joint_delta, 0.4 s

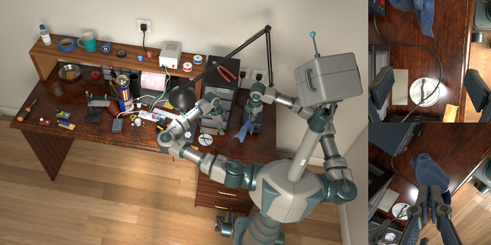R joints 112 -10 -84 70 98 -101 134, 461 153 233, 6 -7 -100, -80 -60 0, 2. L joints 85 74 -68 115 108 -86 -48, 428 297 160, 0 -38 -92, -100 -1 0, 91. Torso joints 252. Base. Camera -686 367 1560, 62 8 -78, 17 -98 3

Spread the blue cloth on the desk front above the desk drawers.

R469544488606490523598502 L501500501500500499501500 B500500500
